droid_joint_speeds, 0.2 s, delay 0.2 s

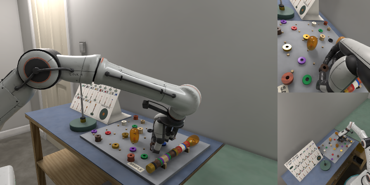R joints 26 42 67 10 97 -114, 666 -137 26, -22 15 -96, 59 81 -1, 10, tips 24 42 154, 25 86 156, 9 61 100, -14 57 90, -30 56 80. Torso joints 328. Base. Camera 220 -689 429, 54 80 -24, 83 -56 0

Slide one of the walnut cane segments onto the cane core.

[-0.17, -0.44, 0.30, 0.02, 0.01, 0.22, 1.00, 0.000, 0.000, 0.000, 0.000, 0.000, 0.000, 0.000, 0.000, -0.018, 0.001, 0.003, -0.013, -0.003, 0.005, -0.013, 0.000, 0.000, 0.000, 0.00]
